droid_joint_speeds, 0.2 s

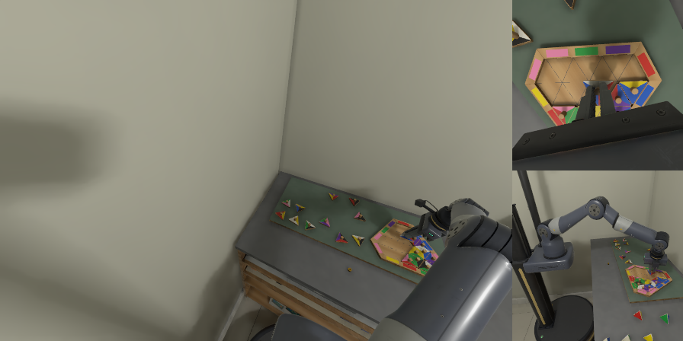R joints 26 72 38 16 74 -104, 653 -226 70, 6 26 -96, 96 -29 -2, 10. Torso joints 584. Base. Camera 18 189 768, 68 33 -66, 44 -90 0

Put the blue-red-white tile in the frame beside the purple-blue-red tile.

[0.03, 0.07, -0.06, -0.02, 0.00, -0.11, 1.00, 0.000, 0.000, 0.000, 0.00]
